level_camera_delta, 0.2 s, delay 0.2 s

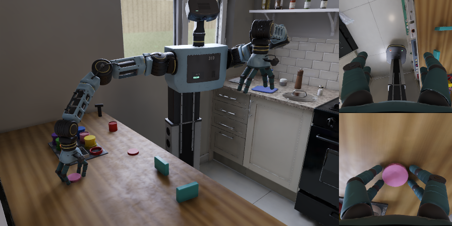R -407 634 931, 0 100 0, -61 0 -79, 55, tips 19 -35 131, 19 36 131, -19 36 131, -19 -35 131. L 344 270 1006, 0 100 0, -91 0 -40, 112, tips 19 66 131, 19 -66 131, -19 -66 131, -19 66 131. Base. Camera 648, 0 35 94, 100 0 0

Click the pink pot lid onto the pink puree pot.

R500503501500500500477t500507500i500492500m500493500r500507500 L500500501
